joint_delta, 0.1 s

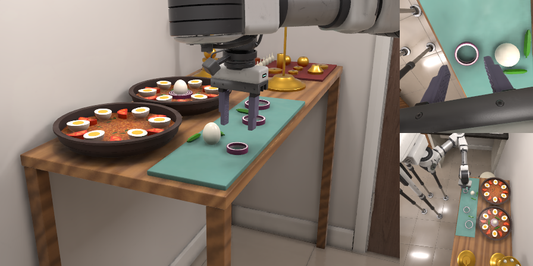R joints -68 93 98 143 -85 -83 15, 537 -11 80, 1 1 -100, 100 1 1, 55. Torso joints 675. Base. Camera 75 839 411, 52 -78 -35, -84 -54 -2

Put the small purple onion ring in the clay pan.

R505483538492539511499500
